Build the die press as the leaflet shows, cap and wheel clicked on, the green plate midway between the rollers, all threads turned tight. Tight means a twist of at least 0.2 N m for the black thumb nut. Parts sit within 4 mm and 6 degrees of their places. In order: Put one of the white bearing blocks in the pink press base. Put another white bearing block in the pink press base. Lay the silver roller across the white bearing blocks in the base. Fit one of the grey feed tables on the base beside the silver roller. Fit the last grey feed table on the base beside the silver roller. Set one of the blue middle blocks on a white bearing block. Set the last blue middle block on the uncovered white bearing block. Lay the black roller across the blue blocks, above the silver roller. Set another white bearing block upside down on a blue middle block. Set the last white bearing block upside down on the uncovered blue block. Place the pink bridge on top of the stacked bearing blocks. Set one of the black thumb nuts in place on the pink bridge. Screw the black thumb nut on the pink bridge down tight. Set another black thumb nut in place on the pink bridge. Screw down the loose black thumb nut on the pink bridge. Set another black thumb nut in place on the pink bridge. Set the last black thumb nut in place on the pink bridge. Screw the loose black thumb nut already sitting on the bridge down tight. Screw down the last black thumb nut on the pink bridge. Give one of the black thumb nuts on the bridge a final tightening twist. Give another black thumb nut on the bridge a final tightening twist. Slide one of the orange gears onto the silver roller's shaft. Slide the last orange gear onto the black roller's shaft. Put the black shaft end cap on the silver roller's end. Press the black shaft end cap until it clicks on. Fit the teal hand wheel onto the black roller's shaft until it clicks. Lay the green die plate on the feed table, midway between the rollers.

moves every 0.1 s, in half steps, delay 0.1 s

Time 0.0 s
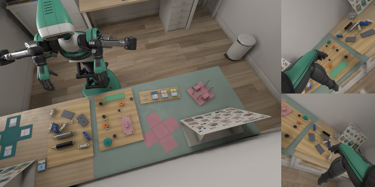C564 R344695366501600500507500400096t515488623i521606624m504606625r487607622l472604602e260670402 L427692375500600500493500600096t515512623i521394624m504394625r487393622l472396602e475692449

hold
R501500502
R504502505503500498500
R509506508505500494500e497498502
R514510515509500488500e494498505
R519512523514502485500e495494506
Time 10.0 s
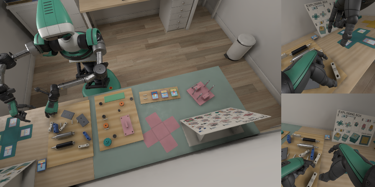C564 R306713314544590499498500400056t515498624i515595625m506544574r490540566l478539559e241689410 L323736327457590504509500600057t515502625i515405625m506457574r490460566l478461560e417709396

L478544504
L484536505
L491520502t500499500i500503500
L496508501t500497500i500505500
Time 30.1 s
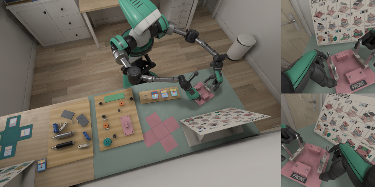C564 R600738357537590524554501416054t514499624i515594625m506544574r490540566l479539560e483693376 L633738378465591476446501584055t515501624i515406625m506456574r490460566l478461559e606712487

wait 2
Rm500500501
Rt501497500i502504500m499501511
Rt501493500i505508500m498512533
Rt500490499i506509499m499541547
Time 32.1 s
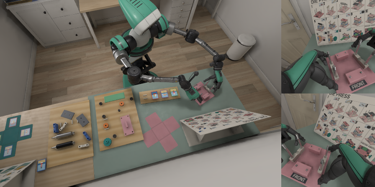C564 R600738357537590524554501416096t515488623i524605624m506606625r490540566l479539560e483693376 L633738378465591476446501584089t515511623i522395625m506418624r490460566l478461559e606712487

Li501500500m501484500
hold
hold
Lm500499500
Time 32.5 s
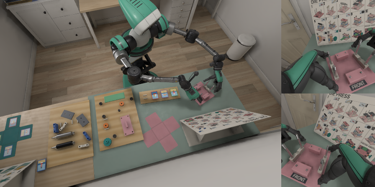C564 R600738357537590524554501416096t515488623i524605624m506606625r490540566l479539560e483693376 L633738378465591476446501584096t515512623i524394624m507394626r490460566l478461559e606712487

R497498500t500507502i500498501m500498500 L500498500
R488494494498498501500t500513502i500492501m500492500e492488496 L500486500
R478484487495496504500t500516501i500489501m500488500 L500468500
R461472474492492509500t500512500i500488500m500488500 L498442501
R444462462487490512500t500509499i500490499m500488500 L498420501
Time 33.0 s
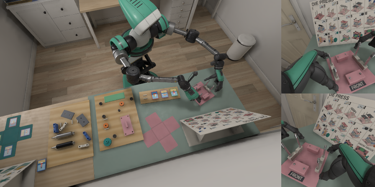C564 R597736355535591523555500417079t515502625i524595626m506597625r490540566l479539560e482691375 L633733378465591476446501584096t515512623i524394624m507394626r490460566l478461559e606710486

R432452456485488514500t500511500i500489500m500488500 L500404500
R427450452485486516500t500508500i500488500m500488500 L499398498
R426450450485484516500t500506500i500488500m500488500e453472490 L493404500500498500500e495450484
R426450450485484516500t500504500i500495500m500495500e452472493 L489416506502494499500e497454492
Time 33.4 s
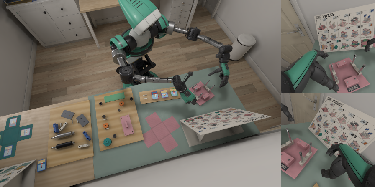C564 R584728347524596516562497422056t515512624i524583625m506584625r490540566l479539560e472686372 L633716378465591476446501584096t515512623i524394624m507394626r490460566l478461559e606702483

R426448450485486516500i500496500m500496500e456474495 L478438511506486498500e500468507
R425452453485486516500t500503500m500498500 L465464516509478496500
R428454454485486516500l500500499 L454484519512472493500
R436456458486488515500t500510499i500494499m500494499r500501498l500501498 L451492521514470495500
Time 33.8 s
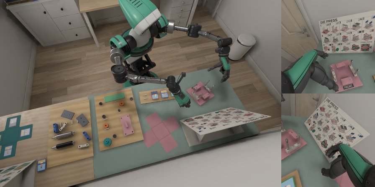C564 R565716334510599505572496431045t515516624i524576625m506576625r490540566l479539560e462681371 L627702381470592477435498576096t515512623i524394624m507394626r490460566l478461559e606695484

R451466467488492511500t500501500i500499500m500499500r500501500l500500499 L448496521514470495500
R466478478493494508500i500501500m500501500 L449496522515468494500
R484490489r500500501l500500501 L447498522515468494500
R495496496498500501500 L445498520514468495500
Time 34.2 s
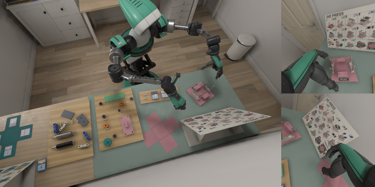C564 R555710328503600499576497435041t515519624i524574625m506575625r490541566l479539559e456679370 L616702386479596480419495558096t515512623i524394624m506394626r490460566l478461559e607693486

Ri500501500 L448498521514468495500
L448498521515468494500
L447500522515470494500e486474471
L448502521514470495500e485466476
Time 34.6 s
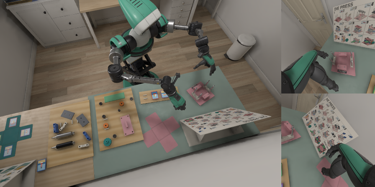C564 R555710327502600498576497435043t515518624i524576625m506576625r490541566l478539560e456679370 L607702390487598485408494539096t515512623i524394624m506394626r490460566l478461559e605690483

L457514517512474496500e487470482
L470526513510482497500e490480487
L482532509506490498500e496484498
L492530503e499484506
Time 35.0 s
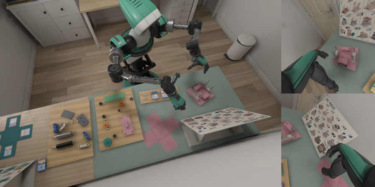C564 R555710327502600498576497435043t515518624i524576625m506576625r490541566l478539560e456679370 L597706394493599492402495520096t515512623i524394624m506394626r490460566l478461559e603684479

L498516501500498500500
hold
hold
hold
L500500500
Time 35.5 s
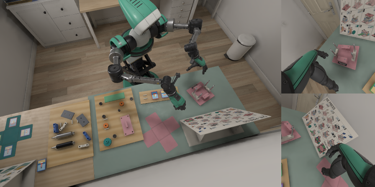C564 R555710327502600498576497435043t515518624i524576625m506576625r490541566l478539560e456679370 L597709394494599492402495518096t515512623i524394624m506394626r490460566l478461559e603682480

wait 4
B500499499
B500494495
B499486488
B499477480
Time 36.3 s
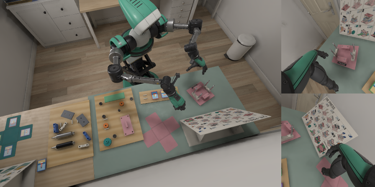C564 R554710327502600498576497435043t515518624i524576625m506576625r490541566l478539560e455679370 L596710393493599492402495519096t515512623i524394624m506394626r490460566l478461559e602682479

L491498494502500499500 B499469472
B498461464
B497455458
B496449454
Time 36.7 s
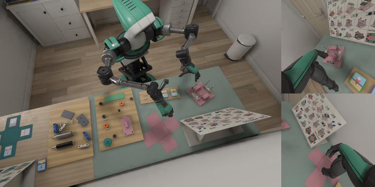C564 R530710314502600498570497429043t515518624i524576625m506576625r490541566l478539560e435679365 L578710377492599493404495527096t515512623i524394624m506394626r490460566l478461559e590682462

B496444449
B495440445
B495438443
B495436442
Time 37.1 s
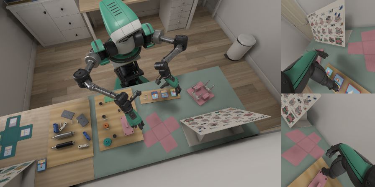C564 R483710296502600498559497419043t515518624i524576625m506576625r490541566l478539560e396679361 L539710351492599494409495541096t515512623i524394624m506394626r490460566l478461559e564682434

B495436442
B495438443
B495440445
B496443448
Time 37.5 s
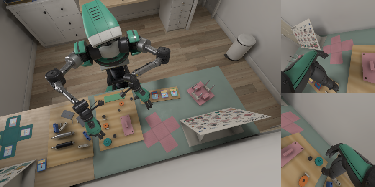C564 R425710285502600498544497410043t515518624i524576625m506576625r490541566l478539560e352679364 L490710329491600496417495556096t515512623i524394624m506394626r490460566l478461559e530682406

B496448453
B497454458
B498461464
B499468471
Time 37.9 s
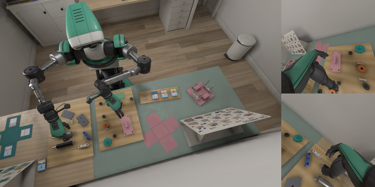C564 R376710283501600497530497405043t515518624i524576625m506576625r490541566l478539560e316679372 L447710317491600497426495567096t515512623i524394624m506394626r490460566l478461559e498682388

B499476478
B499485486
B499494494
hold
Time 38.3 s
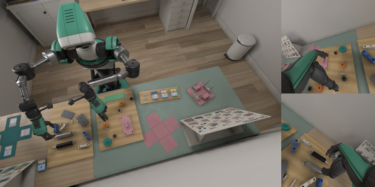C564 R353710285501600497523497403043t515518624i524576625m506576625r490541566l478539560e299679378 L426709314491600498431495572096t515512623i524394624m506394626r490460566l478461559e482682381

hold
hold
hold
hold
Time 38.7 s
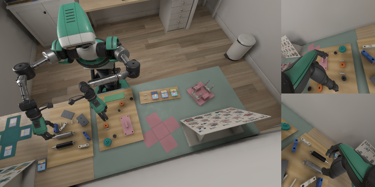C564 R354710285501600497523497403043t515518624i524576625m506576625r490541566l478539560e299679378 L427710314490599498431495572096t515512623i524394624m506394626r490460566l478461559e482682381

R500498500
hold
hold
hold
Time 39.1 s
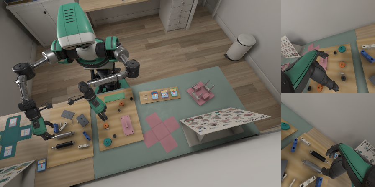C564 R354710285501600497523497403043t515518624i524576625m506576625r490541566l478539560e299679378 L427710314490600498431495572096t515512623i524394624m506394626r490460566l478461559e482682381

hold
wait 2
R500514500 L486500501e490490497
R500534500 L467502499e478478494
R497560500 L443506497e461484484
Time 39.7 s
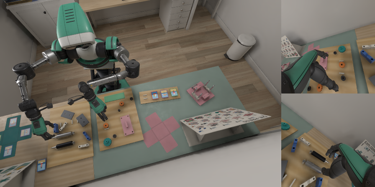C564 R354711285501600497523497403043t515518624i524576625m506576625r490541566l478539560e299679378 L426710314490599498431495572096t515512623i524394624m506394626r490460566l478461559e481681380

R494578499 L425508496e445492476
R496580498 L415512496e437496475
R498568497 L419508495
R498548501 L437508499
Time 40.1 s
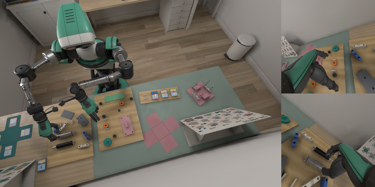C564 R353726284501600497523497403043t515518624i524576625m506576625r490541566l478539560e296685378 L411711313490600498431495572096t515512623i524394624m506394626r490460566l478461559e470679376

R500528503 L458506501497500500500
L481500501
hold
hold
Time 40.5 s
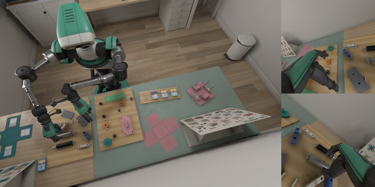C564 R353733284501600497523497403043t515518624i524576625m506576625r490541566l478539560e296688378 L401713313491600497431496572096t515512623i524394624m506394626r490460566l478461559e461679373

R500500500 L500500500
R500500500
L500500500
hold
hold
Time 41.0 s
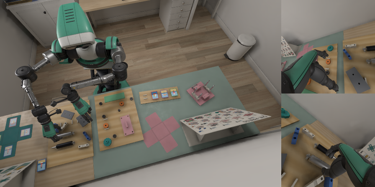C564 R353733284501600497523497403043t515518624i524576625m506576625r490541566l478539560e296688378 L401713313491600497431496572096t515512623i524394624m506394626r490460566l478461559e461679373

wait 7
R500512500
R502528499497498500500
R503544500
R500550500
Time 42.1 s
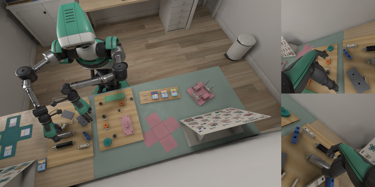C564 R353736284501600496524496403043t515518624i524576625m506576625r490541566l478539560e295689378 L401713313491600497431496572096t515512623i524394624m506394626r490460566l478461559e461679373

R500540500
R500524500t500503500i500498500m500498500
R501510502t500505500i500495500m500495500
R501504502t500505500
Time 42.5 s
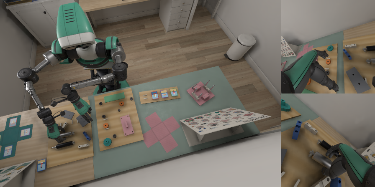C564 R353745284501600496524496403042t515518624i524575625m506575625r490541566l478539560e295693377 L401713313491600497431496572096t515512623i524394624m506394626r490460566l478461559e461679373

R500502500t500505500i500495500m500495500
Rt500504500i500495500m500495500
Rt500504500i500495500m500495500
Rt500504500i500495500m500495500
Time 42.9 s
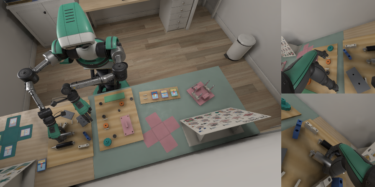C564 R353745284501600496524496403030t515524624i524569625m506569625r490541566l478539560e295693377 L401713313491600497431496572096t515512623i524394624m506394626r490460566l478461559e461679373

Rt500501500i500499500m500499500
Rt500511497i499495498m500496498r500500499l501500499
Rt501521493i499490497m500491496r500500497l501500497
Rt502528490i498487496m499487495
Rr500500497
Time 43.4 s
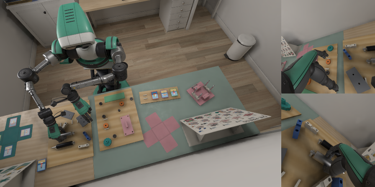C564 R353746284501600496524496403025t515527624i524566625m506567625r490541564l479539558e295693377 L401713313491600497431496572096t515512623i524394624m506394626r490460566l478461559e461679373

Ri498486496m499486495r500500497l501500498
Rl501500498
Rr500500497l500500498
R500496500t503527491r500500497l500500498
hold
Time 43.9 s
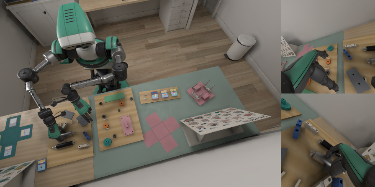C564 R353746284501600496524496403024t515527624i523566625m506566625r490540561l479539555e295693377 L401713313491600497431496572096t515512623i524394624m506394626r490460566l478461559e461679373

R497496500r500501497l500501498
hold
hold
R501496502r500501499l500501499
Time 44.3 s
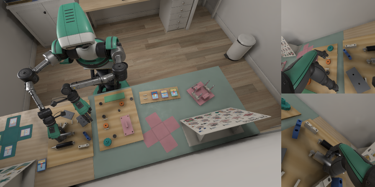C564 R353745284501600496524496403024t515527624i523566625m506566625r490541558l479540553e295693377 L401713313491600497431496572096t515512623i524394624m506394626r490460566l478461559e461679373

Re503490498
hold
Rr499501499l500501499
R501494502
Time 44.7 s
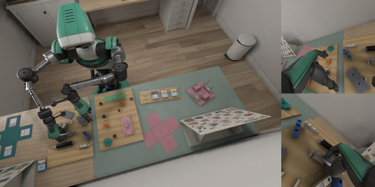C564 R353746284501600496524496403024t515527624i523566625m506566625r490542557l478541552e295692377 L401713313491600497431496572096t515512623i524394624m506394626r490460566l478461559e461679373

R501486502
R501474502
R498452501
R493430500
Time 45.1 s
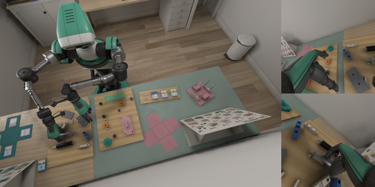C564 R353743284501600496524496403024t515527624i523566625m506566625r490542556l478542551e295691377 L401713313491600497431496572096t515512623i524394624m506394626r490460566l478461559e461679373

R481414501
R466408501
R450404500e486470518
R440404500e487466517 L497502502
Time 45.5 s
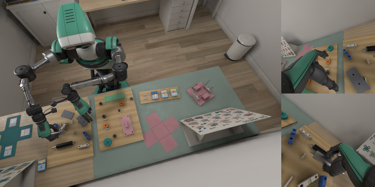C564 R349728284501600496524496403024t516527624i523566625m506566625r490542556l478542551e294687379 L401713313491600497431496572096t515512623i524394624m506394626r490460566l478461559e461679373

R437406499 L490510503
R446420500 L477526502
R462438499 L460542500
R476462501 L450556500e459520488
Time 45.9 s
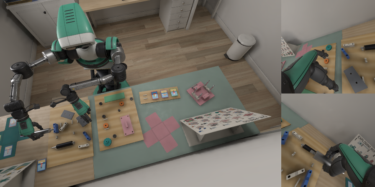C564 R335708283501600496524496403024t515527624i523566625m506566625r490542556l478542551e292681382 L398717313491600497431496572096t515512623i524394624m506394626r490460566l478461559e460680373

L443562500e456520491
L446562500
R502496503 L451554501
L464540502
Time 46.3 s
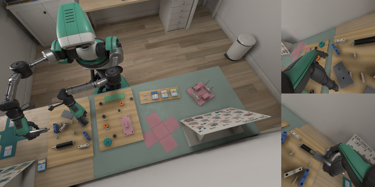C564 R333705283501600496524496403024t516527624i523566625m506566625r490542556l478542551e292680382 L386730312491600497431496572096t515512623i524394624m506394626r490460566l478461559e450685370

L477524502
L488512501
hold
L500500503
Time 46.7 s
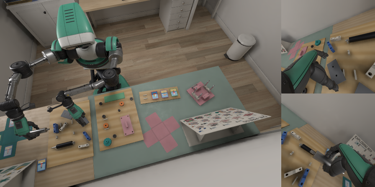C564 R333705283501600496524496403024t516527624i523566625m506566625r490542556l478542551e292680382 L381735312491600497431496572096t515512623i524394624m506394626r490460566l478461559e445689369

hold
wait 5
R501494504
hold
hold
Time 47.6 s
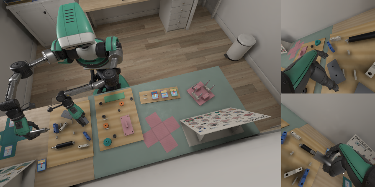C564 R333705283501600496524496403024t516527624i523566625m506566625r490542556l478542551e292680383 L381735312491600497431496572096t515512623i524394624m506394626r490460566l478461559e445689369

hold
hold
Rt501527491m500487494r500501500
hold
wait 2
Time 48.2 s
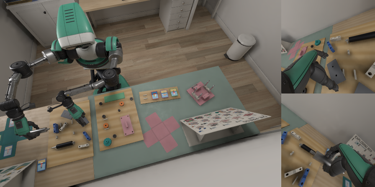C564 R333705283501600496524496403024t515527624i523566625m506566625r490543556l478542551e292680383 L381735312491600497431496572096t515512623i524394624m506394626r490460566l478461559e445689369

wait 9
Rt503527490
hold
hold
hold
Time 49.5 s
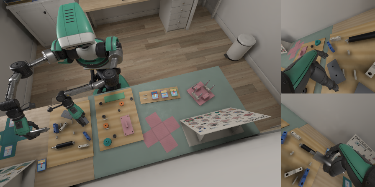C564 R333705283501600496524496403024t515527624i523566625m506566625r490543556l478542551e292680383 L381735312491600497431496572096t515512623i524394624m506394626r490460566l478461559e445689369

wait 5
L501500502
L498512501
L497526502
L496540501503500500500
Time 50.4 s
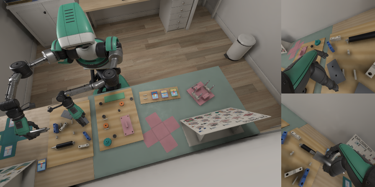C564 R333705283501600496524496403024t515527624i523566625m506566625r490543556l478542551e292680383 L381736312491600497431496572096t515512623i524394624m506394626r490460566l478461559e445689369

L496548501
L496538501e497512500
L498522501t500493501i500506501m500503499
L501508502t500491501i500508501m500505499
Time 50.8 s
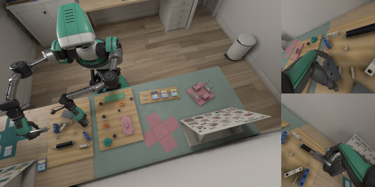C564 R333705283501600496524496403024t515527624i523566625m506566625r490543556l478542551e291680383 L380746312490600499431494572096t515512623i524394624m506394626r490460566l478461559e443693369

L500502503500502500500t500492501i500507501m500505500
L500500503t500498500i500501500m500506500
Lt500499501m500507501
Lm500502501
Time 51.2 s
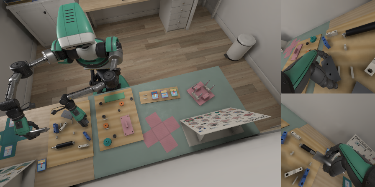C564 R333705283501600496524496403024t515527624i523566625m506566625r490543556l478542551e292680383 L380747312491600498432495573093t515507624i524399625m506398625r490460566l478461559e443694369

Lt500489502i500505501m500503501
Lt500481502i500508502m500506501r500500497l501500497
Lt501477502i499511502m500509501
Li499512502m500510501r500500497
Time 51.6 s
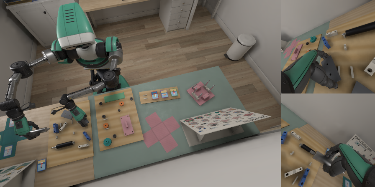C564 R333705283501600496524496403024t515527624i523566625m506566625r490543556l478542551e291680383 L380747312491600498432495573091t515506624i524400625m507399625r490460565l478461559e443694369

Lr500500497l501499497
Lm500510500
Lr500500497
R504496502500502500500 Lr500500497l500500498
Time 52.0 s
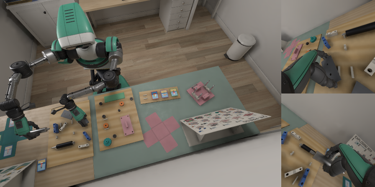C564 R333705283501600496524496403024t515527624i523566625m506566625r490543556l478542551e291680383 L380747312491600499432495573089t515505624i524400625m507400625r490460561l479460555e443693369

R520496503500506500500 L501498502
R538498504500510500500 L501490502t501483500m500507500r500499497l500500498
R568502507500516500500 L501470502
R592506509500524500500e539482481 L503452500t501488499i500507500m500506500l500499498
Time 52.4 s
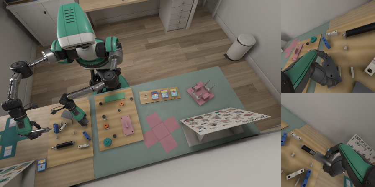C564 R337706284501600496520496402024t515527624i523566625m506566625r490543556l478542551e293679382 L380745312490600499432494573071t515493626i523407626m506406625r490460558l479460553e444693369

R604504513500528500500e551478478 L510446500497508500500t501490498i500509499m500508499r500499499l500499499
R600502513498526501500e558474477 L518450501497516500500t500503499i501494499m500502500r500501509l500501508
R569502509500518503500 L521468502500518500500t499500500i501496499m500505500
R527498503 L513484500500512500500t499499500i500501499m500505500
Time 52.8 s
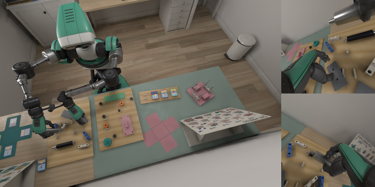C564 R355708285501600496504496400024t515527624i524566625m506566625r490543556l478542551e303675377 L381737312491600498435495576048t516479624i523417626m506414625r490459557l478459552e447688370

Lt500498500i500502499m500505500
Lt500497500i500504500m500505500
R498494504 Lt500497500i500505500m500505500
L501500502m500505500
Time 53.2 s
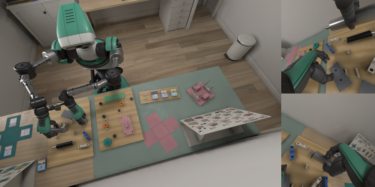C564 R361708286499600496498496400024t515527624i524566625m506566625r490543556l478542551e306674376 L383734312491600499440495580048t515479624i524414625m506420625r490460566l479461560e450688370

Lt500497500i500505500m500505500
Lt500497500i500505500m500505500
Lt500497500i500505500m500505500
Rt503527491m499486494 Lt500497500i500505500m500505500
